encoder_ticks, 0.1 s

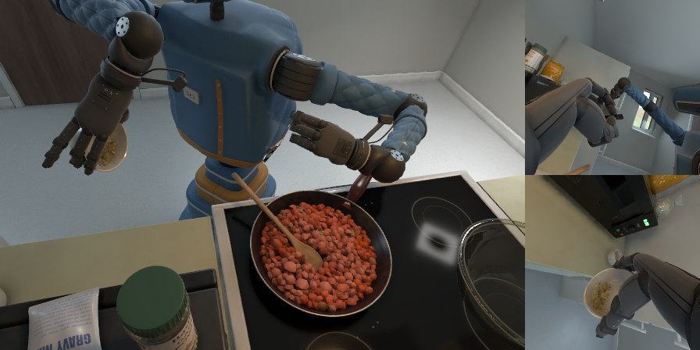R joints 128 -7 -93 73 -97 100 -127, 518 58 214, -2 -47 -88, 97 21 -13, 96, tips 11 -14 120, 30 110 121, 6 107 127, -22 144 97. L joints 119 125 -106 128 5 62 146, 273 338 248, -10 -99 -10, -79 15 -60, 0, tips 16 -36 108, 24 -51 109, 6 -44 69, -13 -41 62. Torso joints 296. Camera 772 539 644, -61 -31 -73, -52 85 8
3505,1963,987,2879,942,3185,604,96,11,-14,120,30,110,121,6,107,127,-22,144,97,3401,3474,837,3500,2106,2750,3709,0,16,-36,108,24,-51,109,6,-44,69,-13,-41,62,296

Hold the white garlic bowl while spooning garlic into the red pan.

3507,1972,989,2896,936,3175,608,91,12,3,125,28,98,125,6,94,128,-22,144,97,3427,3420,792,3549,2127,2680,3677,0,17,-40,106,24,-47,107,6,-44,69,-13,-41,61,295
